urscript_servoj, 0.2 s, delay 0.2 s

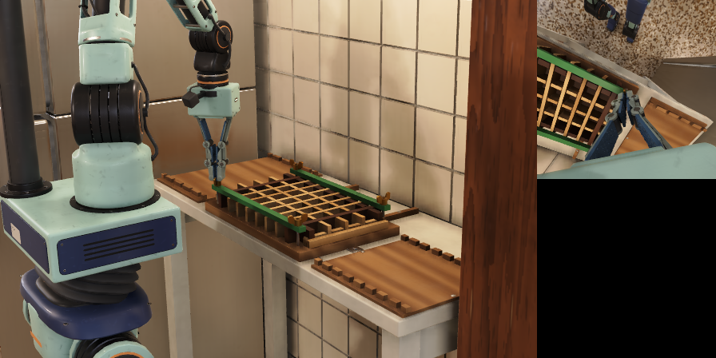R joints -61 21 -29 124 16 39 159, 345 226 86, 0 0 -100, -68 74 0, 3. Torso joints 424. Base. Camera -465 -1295 590, 50 81 -29, 85 -53 -3
servoj([-1.0667, 0.3666, -0.5031, 2.1574, 0.2735, 0.6840, 2.7766])
rq_move(249)
set_torso([0.424])
set_base([0.000, 0.000, 0.0000])

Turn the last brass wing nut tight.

servoj([-1.0274, 0.3602, -0.4572, 2.1563, 0.2524, 0.6862, 2.6195])
rq_move(175)
